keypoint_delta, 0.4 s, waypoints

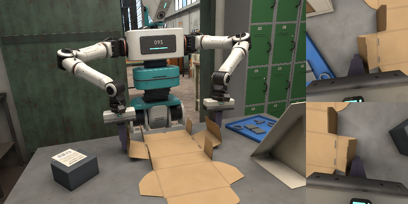R -149 425 801, 4 100 1, -98 4 -18, 0. L 271 424 878, -5 100 0, -98 -5 -18, 0. Base. Camera 460, -2 28 96, 100 6 0

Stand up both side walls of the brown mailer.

R506479502555486510547497508 L495478498442486491450498492 B500500500
